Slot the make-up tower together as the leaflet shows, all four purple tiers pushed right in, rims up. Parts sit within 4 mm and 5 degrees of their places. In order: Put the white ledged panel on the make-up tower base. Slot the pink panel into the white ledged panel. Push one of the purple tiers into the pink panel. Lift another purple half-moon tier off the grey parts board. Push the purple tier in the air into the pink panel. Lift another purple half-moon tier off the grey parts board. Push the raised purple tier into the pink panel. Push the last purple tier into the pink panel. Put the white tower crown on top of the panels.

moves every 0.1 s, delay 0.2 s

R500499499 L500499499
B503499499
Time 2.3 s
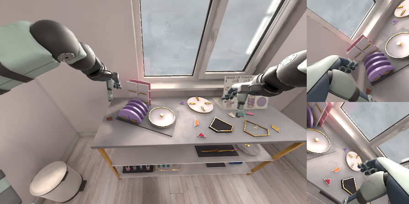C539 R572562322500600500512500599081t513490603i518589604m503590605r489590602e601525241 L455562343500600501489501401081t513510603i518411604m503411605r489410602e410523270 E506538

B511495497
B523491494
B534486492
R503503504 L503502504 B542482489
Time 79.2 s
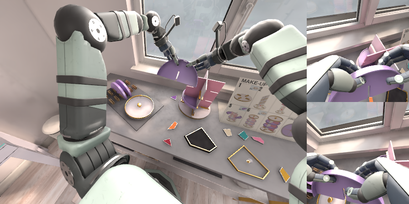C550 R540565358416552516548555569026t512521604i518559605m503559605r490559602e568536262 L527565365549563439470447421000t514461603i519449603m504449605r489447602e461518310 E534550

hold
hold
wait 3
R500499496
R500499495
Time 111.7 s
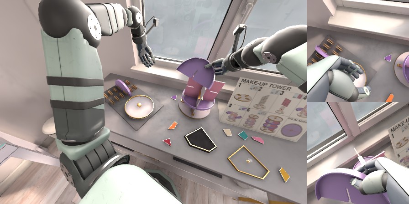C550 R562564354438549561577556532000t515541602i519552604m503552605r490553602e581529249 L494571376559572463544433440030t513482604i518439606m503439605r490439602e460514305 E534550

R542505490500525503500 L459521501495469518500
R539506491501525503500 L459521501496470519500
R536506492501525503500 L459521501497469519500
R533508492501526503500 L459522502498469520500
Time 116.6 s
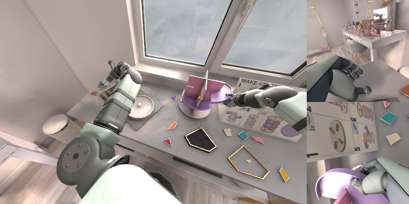C550 R602604348492525597529593478000t515541602i519552604m503552605r490553602e603552243 L408618384436575516538513592030t513482604i518439606m503439605r490439602e474567333 E534550

R499504498504500509500
hold
hold
R500499499
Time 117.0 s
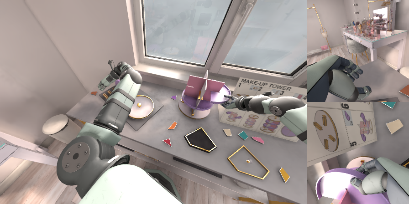C550 R601607349488516598510598485000t515541602i519552604m503552605r490553602e607559239 L408618384436575516538513592030t513482604i518439606m503439605r490439602e474567333 E534550

hold
hold
R500500498501499501500
R500501499502499501500
R498502500502499501500
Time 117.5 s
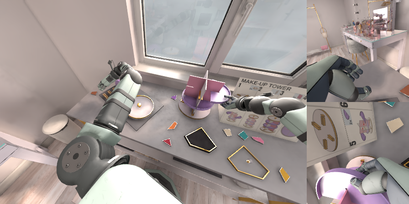C550 R602607349488516598509598485000t515541602i519552604m503552605r490553602e607559239 L408618384436575516538513592030t513482604i518439606m503439605r490439602e474567333 E534550

R495501501502499501500
R492500501
R490500502
R487499503
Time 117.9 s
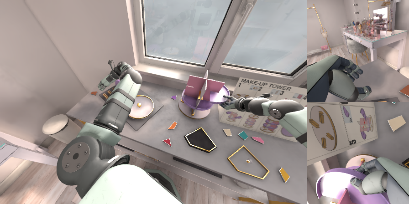C550 R601608349486513598508599488000t515541602i519552604m503552605r490553602e608560239 L408618384436575516538513592030t513482604i518439606m503439605r490439602e474567333 E534550

R485499504
R485499504
R487499504
R490499502
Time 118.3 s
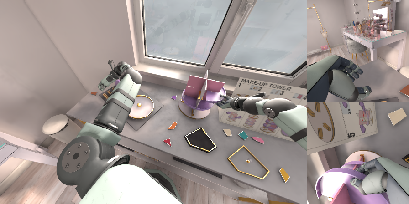C550 R596608351486513598508599488000t515541602i519552604m503552605r490553602e607560241 L408618384436575516538513592030t513482604i518439606m503439605r490439602e474567333 E534550

R492499501
R494499501
R497499500
R499499499
